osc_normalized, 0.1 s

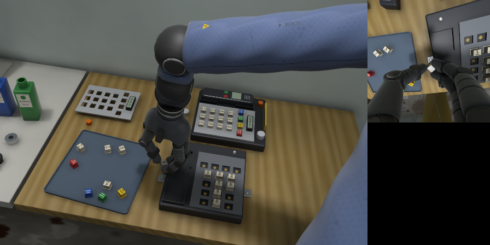R 621 -27 81, 1 8 -100, -18 -98 -8, 8, tips 0 -15 177, 15 14 178, -15 15 178. Base. Camera 63 -184 806, 69 13 -71, 25 -97 6

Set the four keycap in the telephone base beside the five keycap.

[-0.001, -0.054, 0.000, 0.015, -0.006, -0.241, 1.00, 0.000, 0.000, 0.000, 0.000, 0.000, 0.000, 0.000, 0.000, 0.000, 0.000, 0.000, 0.000]
